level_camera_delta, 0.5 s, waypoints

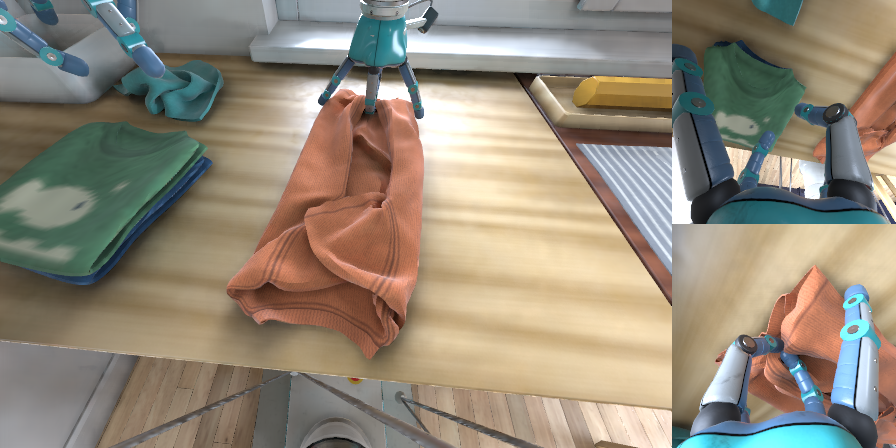R 60 229 393, 0 100 -1, -22 -1 -98, 0, tips 0 -9 120, 81 0 120, 0 4 117, -85 0 118. L -220 96 262, 0 100 -1, 58 1 82, 36, tips 0 25 123, 96 0 109, 0 -24 123, -93 0 111. Base. Head 0 56. Camera 240, 0 83 56, 100 0 0

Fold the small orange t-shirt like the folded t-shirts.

R500503496499500500500t500525481i498500501m500470472r501500500 L500500500500500500499t500500500i500500500m500500500r497500497
